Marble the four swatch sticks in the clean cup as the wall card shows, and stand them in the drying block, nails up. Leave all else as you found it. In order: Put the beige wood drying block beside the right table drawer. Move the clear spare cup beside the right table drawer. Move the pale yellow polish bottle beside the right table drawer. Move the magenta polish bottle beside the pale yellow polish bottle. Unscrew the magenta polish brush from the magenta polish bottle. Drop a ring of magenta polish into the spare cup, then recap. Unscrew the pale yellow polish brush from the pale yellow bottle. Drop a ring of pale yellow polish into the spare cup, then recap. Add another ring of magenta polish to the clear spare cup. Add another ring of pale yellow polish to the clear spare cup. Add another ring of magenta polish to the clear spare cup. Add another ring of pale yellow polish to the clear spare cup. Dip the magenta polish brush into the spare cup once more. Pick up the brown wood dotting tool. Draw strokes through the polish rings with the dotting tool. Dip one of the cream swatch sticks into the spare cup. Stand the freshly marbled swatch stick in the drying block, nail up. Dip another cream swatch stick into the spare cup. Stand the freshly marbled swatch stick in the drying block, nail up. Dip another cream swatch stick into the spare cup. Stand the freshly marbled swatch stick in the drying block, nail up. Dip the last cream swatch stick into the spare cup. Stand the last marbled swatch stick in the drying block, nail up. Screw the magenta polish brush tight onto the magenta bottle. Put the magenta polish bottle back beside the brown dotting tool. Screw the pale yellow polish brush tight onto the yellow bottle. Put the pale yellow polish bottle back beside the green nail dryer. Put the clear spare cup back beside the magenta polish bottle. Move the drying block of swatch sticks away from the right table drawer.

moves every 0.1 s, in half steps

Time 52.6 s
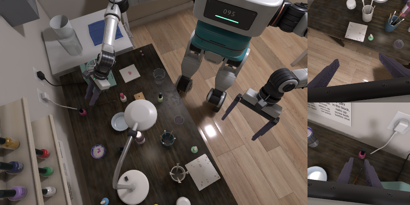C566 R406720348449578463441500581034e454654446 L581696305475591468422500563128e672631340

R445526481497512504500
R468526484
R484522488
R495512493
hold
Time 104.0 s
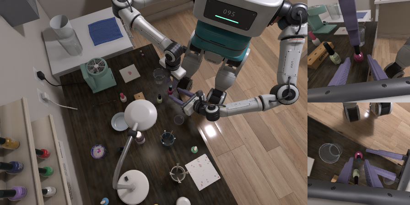C566 R515723374500600500569500427034e461642425 L519738369441550563573500568054e631685339

hold
hold
hold
hold
hold
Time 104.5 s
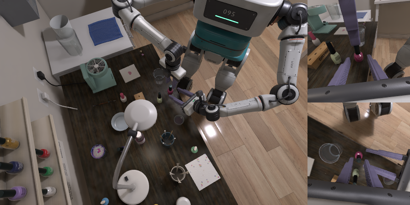C566 R515723374500600500569500427034e461642425 L519738369441550563573500568054e631685339

R500512498 L491508507
R500524498 L482516518
R500534500 L475522527
R500538500 L472522530
R500534500 L475520525
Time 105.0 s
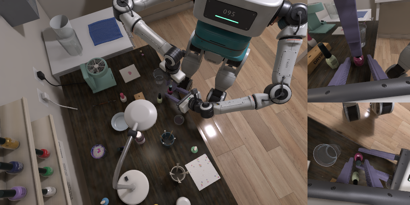C566 R515731373500600500569500427034e462645424 L514743374441550564573500568054e626688341

R498524500 L484514518
R500512500 L491506509
hold
hold
R500500500500500500477 L500500498500498500474
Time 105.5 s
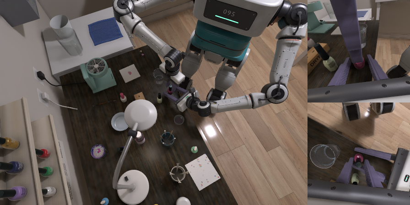C566 R515733373500600500569500427034e462647423 L512744376441550563573500568054e624689342

hold
hold
hold
hold
hold
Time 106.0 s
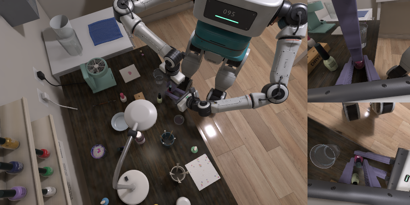C566 R515733373500600500569500427028e462647423 L512744376441550563573500569032e624689342

L502500502500500500494
hold
R498496500
R498486498500500500493 L500500500
R498470498
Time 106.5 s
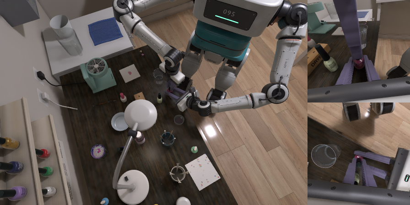C566 R515733374500600500569500427016e462646423 L512743376440550563572500569031e624689342

R500446498
R499426504
R481428527
R462444551
R450454567
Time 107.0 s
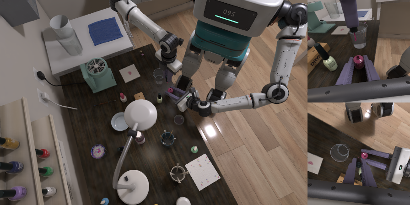C566 R510717379500600499569499427016e458640432 L512744376441550563573500569031e624689342

R447462571502500500504e472486592
R452480565e479490585
R462500549
R479522527
R493536509
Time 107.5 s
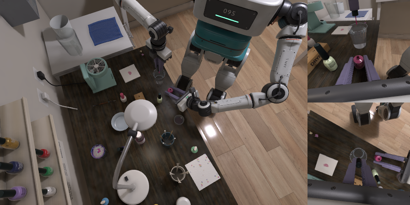C566 R499715393500600500569500427016e453639452 L512744376441550563573500569031e624689343

R500534500
R500524498
hold
R500504500
hold
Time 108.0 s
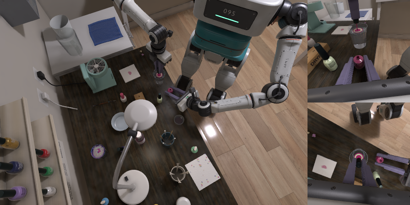C566 R499719393500600500569500427016e453641451 L512744376441550563573500569031e624689343

hold
R500486500
R502470498
R509458489
R519460475
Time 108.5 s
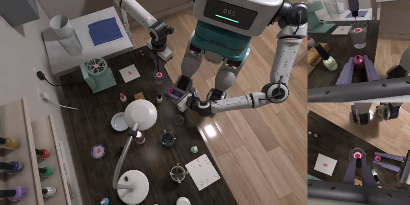C566 R501712391500600500569500427016e453639450 L512744376441550563573500569031e624689343

R536490453
R550522435
R554536431e528506408
R546534438e530508421
R535536457e523510447
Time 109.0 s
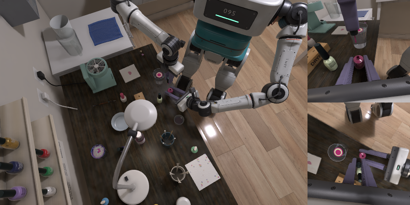C566 R513718376500600501569501427016e459639429 L512744376440550563573500569031e624689343

R521540475
R508534487
R501524496
R500512500
hold
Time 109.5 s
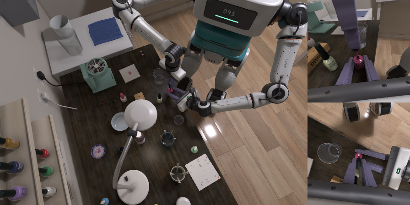C566 R515725373500600500569500427016e462642424 L512744376441550563573500569031e624689342

hold
hold
R498504500
R498508500
R500510500
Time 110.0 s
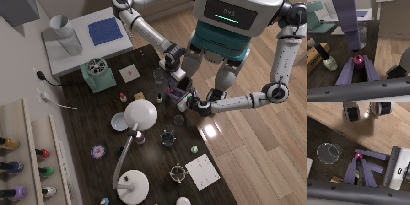C566 R515726373500600500569500427016e461643424 L512744376441550563573500569031e624689342

R500512500
R500510500
hold
hold
hold
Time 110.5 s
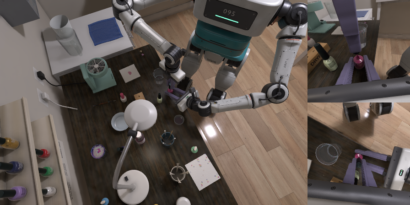C566 R515728373500600500569500427016e461644424 L512744376441550563573500569031e624689342

R500512500
R500524500
R500528500
R500522500498500500518
R500512500
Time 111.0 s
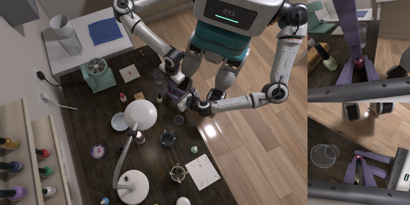C566 R515733373500600500569500427016e462646423 L512744376441550563573500569031e624689342

R500504500500500500500
hold
hold
hold
R500498500 L500500500500500500523
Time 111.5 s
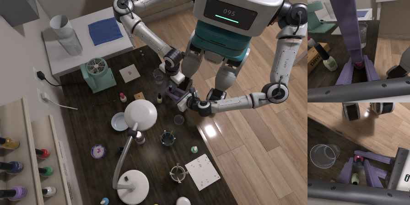C566 R515733373500600500569500427034e462647423 L512744376441550563573500569031e624689342

R500486500
R498468500
R498446498
R495434495
R473450475
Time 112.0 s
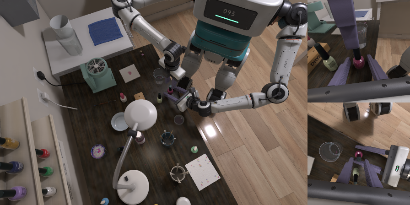C566 R513721372500600500569500427034e461642425 L512744376441550563573500569054e624689342

R450476456
R445492451
R452500458 L502500498
R466502468e505496491 L509494493
R479502480 L516486484
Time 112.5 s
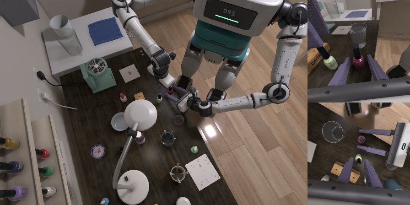C566 R502720362500600500569500427034e462641424 L513743375441550563573500569054e625688342

R491500491 L526476470
L533468459500502500495
L519468447
L496474440
L470482437
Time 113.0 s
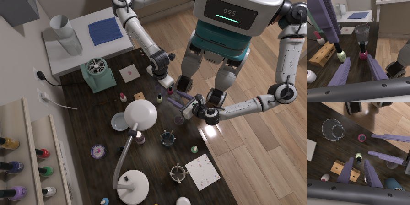C566 R501720361500600500569500427034e462641424 L517736361441550563573500568049e628684339

L452490440
L448500460
L456508484498498500500
R500500500 L470512500
L481510507
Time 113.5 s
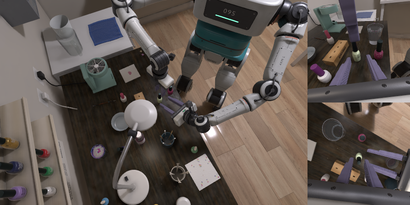C566 R501720361500600500569500427034e462641424 L506736355441550563573500568049e612683342

L491508507
L498504502
hold
hold
R495500493 L503496492
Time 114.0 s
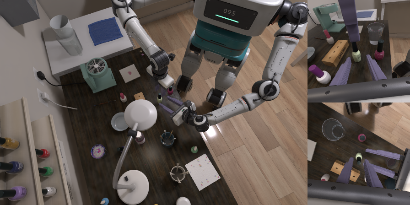C566 R501720361500600500569500427034e462641424 L505737356441550563573500568049e611683343

R493500489 L506492485
R495500491 L502494486
L495500493
L488504504
L489506507
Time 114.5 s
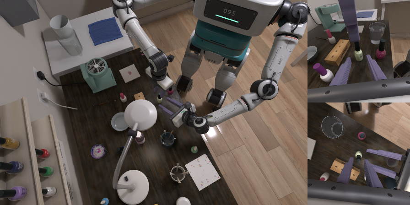C566 R500720359500600500569500427034e462641423 L505736353441550563573500568049e610682343

hold
hold
L500502500
hold
L498502502
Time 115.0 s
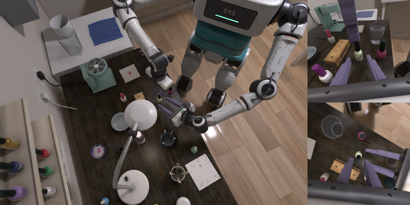C566 R500720359500600500569500427034e462641423 L504737354441550563573500569049e609683344

R500510500 L491506509
R500524500 L482514518
R498536502 L476520529
R498540500 L472524532
R500532500 L475520525
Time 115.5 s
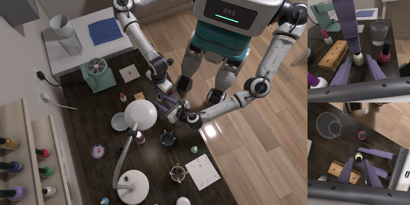C566 R499726359500600500569500427034e462644423 L499741360441550563573500568049e604685347

R500522500 L482514516
R500510500 L491508509
R500504500500500500475 L499504504500500500474
L500500500
hold
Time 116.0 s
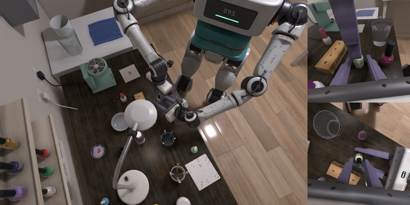C566 R499730359500600500569500427023e462646423 L497743362441550563573500568049e602685349

hold
hold
hold
R502498500500500500494 L500500500
R502486500
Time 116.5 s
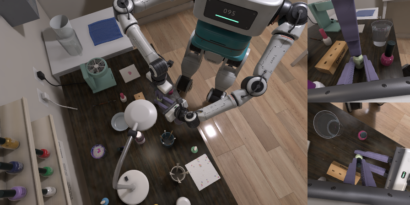C566 R499729359500600500569500427014e462646423 L497743362441550563573500568027e602685349

R502470500 L500500500500500500494
R502446500
R504424499
R504412514
R499436538
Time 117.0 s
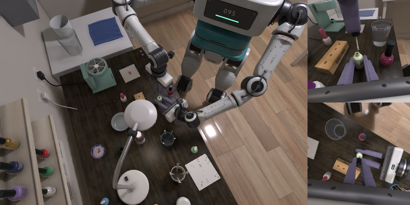C566 R499714362500600500569500427014e461640425 L497743362441550563573500568027e601685349

R499456571e479474553 L500500500500500500500
R501472599
R500480607
R499486601
R499498585
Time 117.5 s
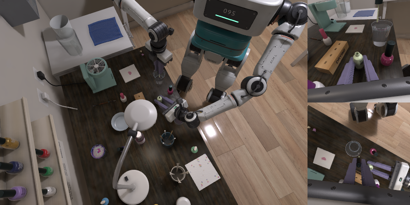C566 R499708385500600499569499427014e454637445 L497743362441550563573500568027e601685349

R500514563
R500530534
R500538512
R498534500
R500524498
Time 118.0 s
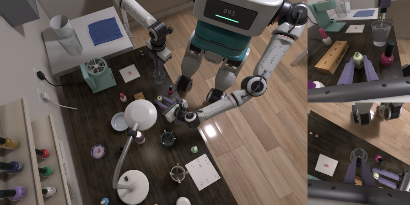C566 R499715393500600500569500427014e453640452 L497743362441550563573500568027e601685349

R500512500
hold
R500500500
hold
hold
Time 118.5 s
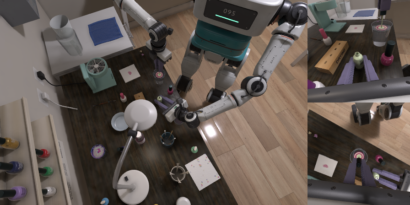C566 R499716393500600500569500427014e453641452 L497743362441550563573500568027e601685349

hold
R500484500e502486500
R499466496
R501456480
R501458458
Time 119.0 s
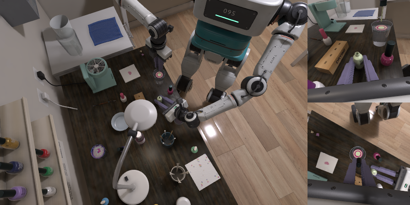C566 R499709390500600500568500427014e453638451 L497743362441550563573500568027e601685349

R500482421
R500508393
R501520387
R501522397e530504421
R500526423e527506440
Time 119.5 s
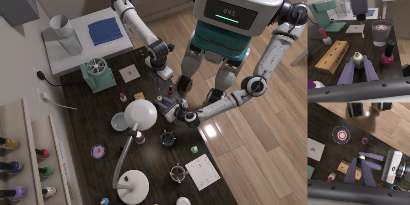C566 R500710366500600501569501427014e460637429 L497743362441550563573500568027e601685349

R500532450
R499534474
R497528492
R500516500
hold
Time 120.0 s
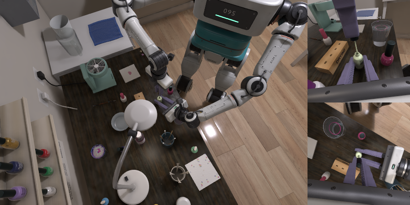C566 R499718359500600500569500427014e462640424 L497743362441550563573500568027e601685349

hold
hold
R498502500
R498506500
R500512500
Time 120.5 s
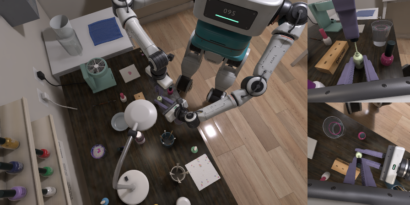C566 R499718359500600500569500427014e462641424 L497743362441550563573500568027e601685349

R500512500
R500508500
hold
hold
hold
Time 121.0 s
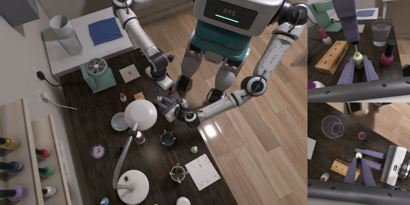C566 R499720359500600500569500427014e462641424 L497743362441550563573500568027e601685349

R500512500
R500526500
R500536500
R500536498
R500528500
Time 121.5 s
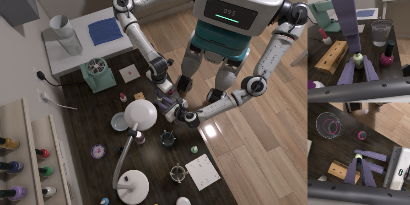C566 R499727359500600500569500427014e462645423 L497743362441550563573500568027e601685349

R500520500500500500519
R500510500
hold
hold
hold
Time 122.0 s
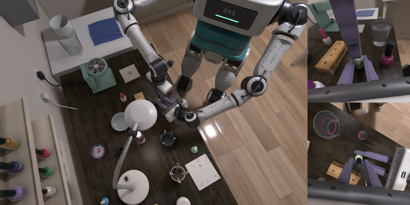C566 R499729359500600500569500427033e462646423 L497743362441550563573500568027e601685349

hold
R500498500 L500500500500500500522
R500484500
R500468500
R502446502
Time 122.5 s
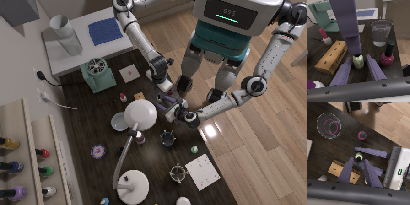C566 R499725359500600500569500427033e462644423 L497743362441550563573500568049e601685349

R509434509
R534464530e499476506
R555508551e497494506
R558528555e497506504
R550526546e500506500 L500500500
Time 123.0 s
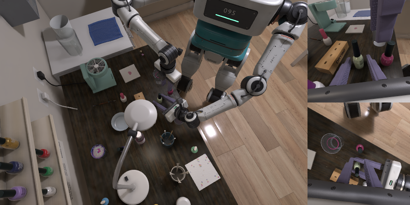C566 R510721370500600500569500427033e461641425 L497743362441550563573500568049e601685350

R536518532 L507494491e511496489
R523510519 L518486480
R511504511 L528474468
L540470465500500500505
L554470479
